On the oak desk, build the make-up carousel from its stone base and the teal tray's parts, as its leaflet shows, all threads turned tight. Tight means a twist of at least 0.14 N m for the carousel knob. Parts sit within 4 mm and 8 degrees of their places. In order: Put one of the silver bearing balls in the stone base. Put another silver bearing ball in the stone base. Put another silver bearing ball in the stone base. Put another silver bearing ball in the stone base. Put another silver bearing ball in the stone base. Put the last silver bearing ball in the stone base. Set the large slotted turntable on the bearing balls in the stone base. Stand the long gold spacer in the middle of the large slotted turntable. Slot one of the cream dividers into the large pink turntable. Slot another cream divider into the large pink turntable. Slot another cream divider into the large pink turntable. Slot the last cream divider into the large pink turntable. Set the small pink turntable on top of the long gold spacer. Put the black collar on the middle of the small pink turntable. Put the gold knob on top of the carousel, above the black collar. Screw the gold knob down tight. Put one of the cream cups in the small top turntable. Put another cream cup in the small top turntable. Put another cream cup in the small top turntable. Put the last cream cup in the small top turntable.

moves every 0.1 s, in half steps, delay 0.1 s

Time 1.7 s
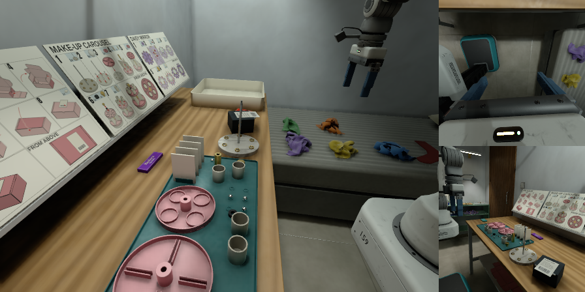C531 R608548423500600500507500600110e607452339

hold
R490498501
R472498501
R443506503500494500500
R415518504500484503500
R392530506500474503500
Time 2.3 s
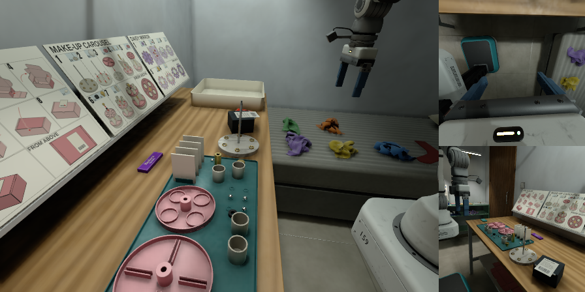C531 R600549423500600499504501600110e605452339

R379540507501470504460
R372546505500468506460
R372548505500466506460
R371550507500466506460
R372552505500466506460
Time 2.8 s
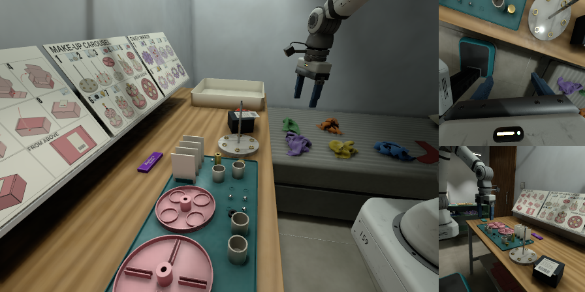C531 R571559424497600499478500598083e596455348

R372554505500466506460
R375558505497466506460
R377560504497466506468
R378564506498466504500
R379566504498466504500
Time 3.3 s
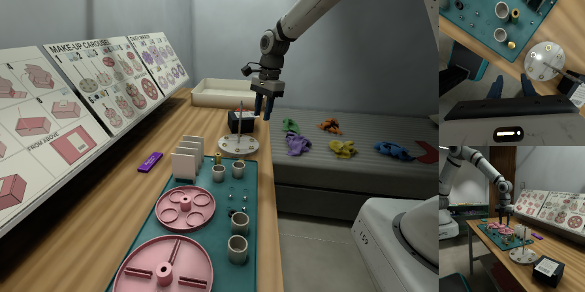C531 R538574425494600495449501586038e580465361

R382570504497466506500
R388576505497466506500
R394584505498466504500
R406588504498468504500
R422588503498472504500
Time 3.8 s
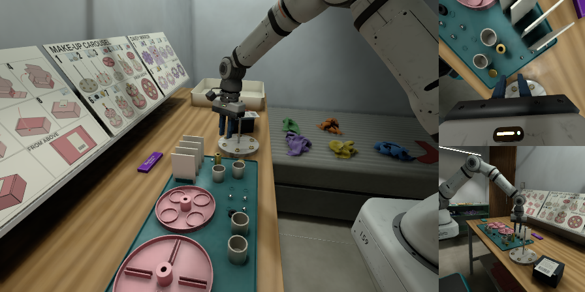C531 R507593426493599491425501566024e559483372

R446580503498482504500
R464572503500492503500
R481558503
R493542501
R499522501
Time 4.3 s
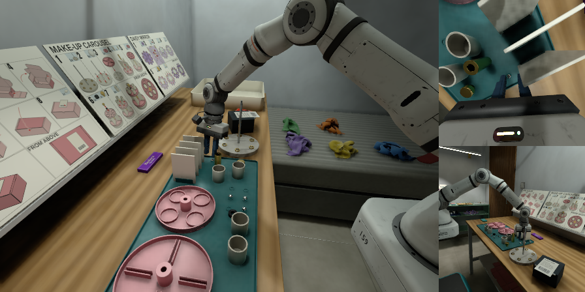C531 R493614427493599489417500555024e548500378

R500508500
hold
hold
R503500500
R509502498
R513506494497502500500
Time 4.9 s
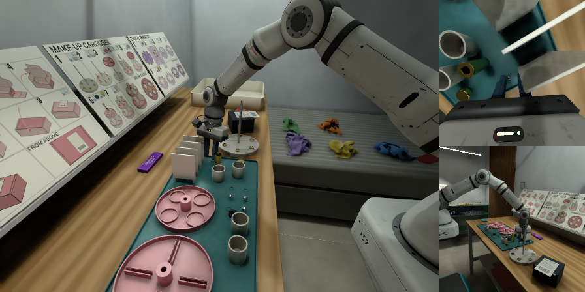C531 R493616426493599489417500555024e547501379

R512510495
R504516499
R500516500
R500510500
R500504500
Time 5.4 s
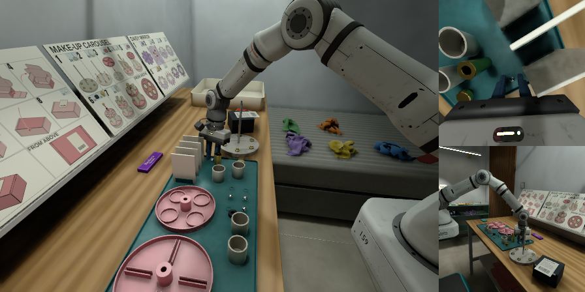C531 R495619426493599488417501556024e547502380

hold
R500500500500500500476
hold
hold
hold
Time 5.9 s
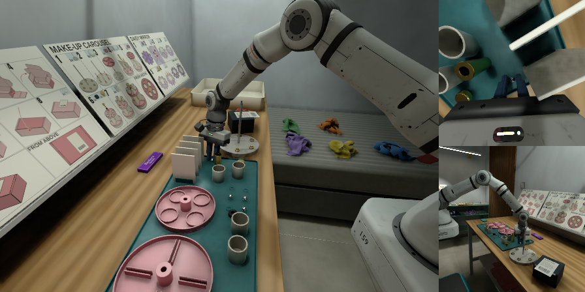C531 R495620426493599488417501556014e547503380

hold
hold
R500496500
R503482500
R510466502503502500500
R534458507506508497500
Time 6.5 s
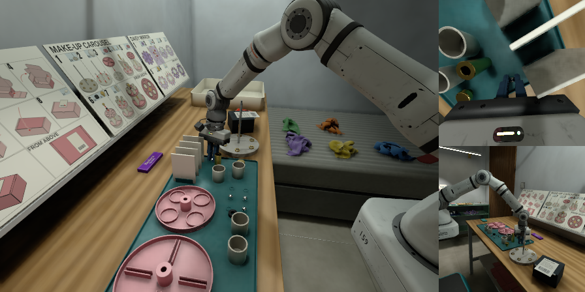C531 R495618426493599488417501556012e548502380

R557460513507512493500
R575470521507514493500
R584484529509514492500
R576496539509512492500
R557506545507512493500
